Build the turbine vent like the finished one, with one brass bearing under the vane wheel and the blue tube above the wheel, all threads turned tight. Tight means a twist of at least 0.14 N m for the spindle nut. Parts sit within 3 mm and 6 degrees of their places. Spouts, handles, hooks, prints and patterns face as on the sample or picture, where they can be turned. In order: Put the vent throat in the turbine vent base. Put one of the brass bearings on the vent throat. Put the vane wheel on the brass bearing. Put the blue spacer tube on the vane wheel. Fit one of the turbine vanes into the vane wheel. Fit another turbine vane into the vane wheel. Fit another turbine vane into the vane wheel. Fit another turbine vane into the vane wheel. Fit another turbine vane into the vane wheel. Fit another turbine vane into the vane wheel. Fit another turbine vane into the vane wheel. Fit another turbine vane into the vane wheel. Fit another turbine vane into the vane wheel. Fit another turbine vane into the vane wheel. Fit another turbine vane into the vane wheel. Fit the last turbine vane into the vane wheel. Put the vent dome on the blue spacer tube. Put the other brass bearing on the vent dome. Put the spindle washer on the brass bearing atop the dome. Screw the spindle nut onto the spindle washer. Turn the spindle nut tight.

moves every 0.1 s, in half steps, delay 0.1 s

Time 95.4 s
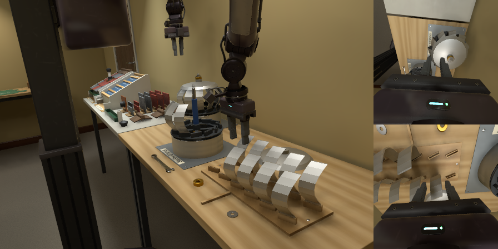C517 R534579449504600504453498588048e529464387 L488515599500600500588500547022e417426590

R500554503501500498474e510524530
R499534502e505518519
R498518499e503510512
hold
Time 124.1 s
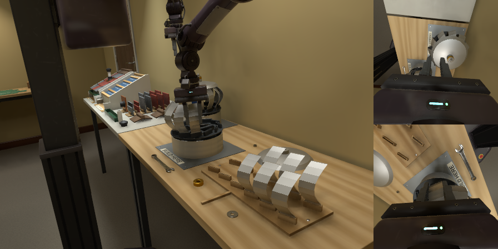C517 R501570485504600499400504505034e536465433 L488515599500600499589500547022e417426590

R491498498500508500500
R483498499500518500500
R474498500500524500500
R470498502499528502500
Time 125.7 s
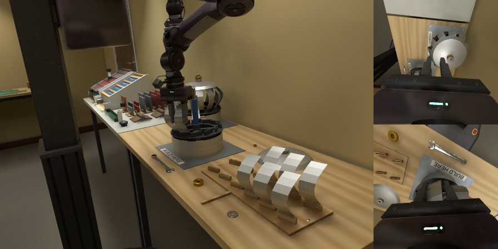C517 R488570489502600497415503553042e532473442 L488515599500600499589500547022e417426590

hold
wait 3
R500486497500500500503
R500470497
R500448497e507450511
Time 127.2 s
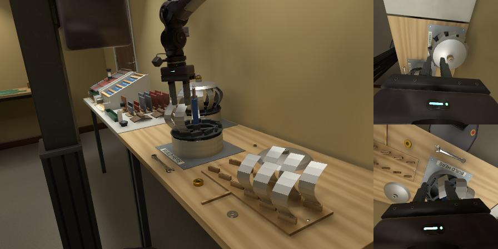C517 R493553479502600498419503559046e537451432 L488515600500600499589500547022e417426589

R550526400504518498500
R552526396504520498500e490522346
R552526396503520500500e472520340
R554526395503520500500e450508345
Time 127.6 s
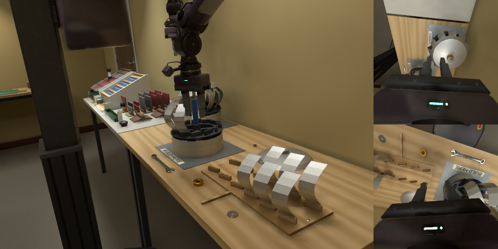C517 R505559457503600500429502570048e535455399 L488515599500600499589500547022e417426590

R553524399504520498500e429518344
R554524398504520498500e407526352
R555526393501520498500e403512380 Le506498499
R554526395503520500500
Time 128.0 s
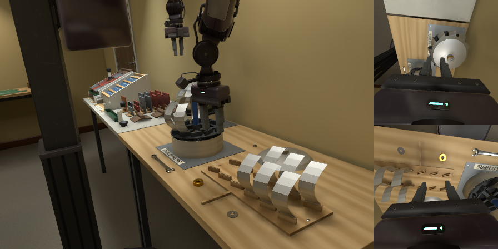C517 R517564435503600503440500580048e516458368 L488515599500600499589500547022e417426590

R553524399503518500500
R546522411503516500500
R539518427501514498500
R526512450501510498500
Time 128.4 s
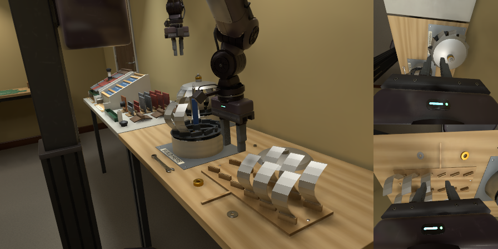C517 R528570415504600504451498587048e500456356 L488515599500600500588500547022e417426590

R515506471501506498500
R505502486
hold
hold
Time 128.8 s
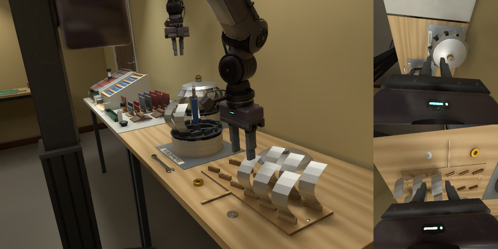C517 R530571411505600504453498588048e498456354 L488515599500600500589500547022e417426590

hold
hold
R497498500
R496498502
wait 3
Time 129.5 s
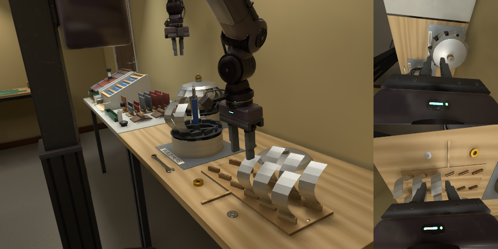C517 R530570411505600504453498588048e498456355 L488515599500600500589500547022e417426590

R499508502
R499520502
R499540502
R500556503
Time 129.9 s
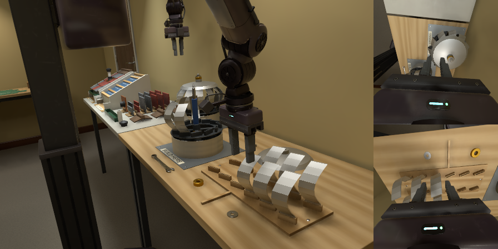C517 R530575411505600504453498588048e502457357 L488515599500600500589500547022e417426590

R500562503
R500560503502500501474
R499544502
R499526502
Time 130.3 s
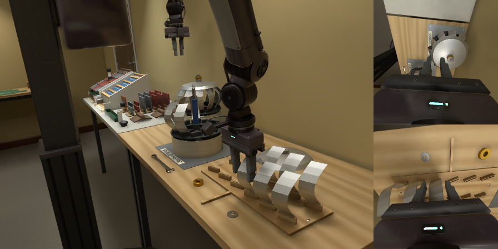C517 R530588412503600505453497588046e510461363 L489515599500600500589501547022e417426590

R499512502
R496502502
hold
hold
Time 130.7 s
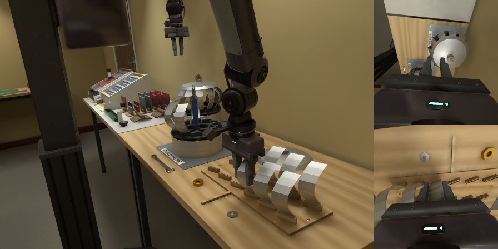C517 R530589412504600504453498588034e511462364 L488515599500600500588500547022e417426590

R496490499
R496476499
R494454501
R492444507500498500500
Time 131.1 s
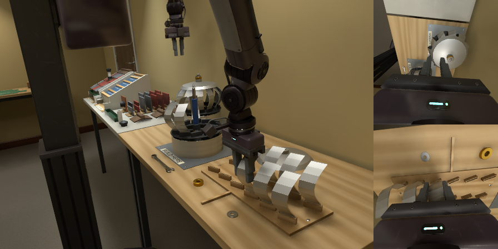C517 R530585412504600505453497588034e508460361 L489515599500600500589501547022e417426590

R486454525498488499500
R479470547496478499500
R469474572496468499500
R461470593496458499500
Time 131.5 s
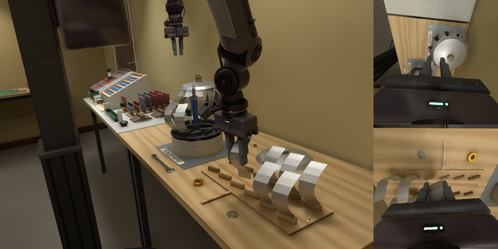C517 R526576422504600504440499580034e510459362 L488515599500600500588500547022e417426590

R453468603496454499500
R451466606494452501500
R451466606494450501500
R454466606497450500500
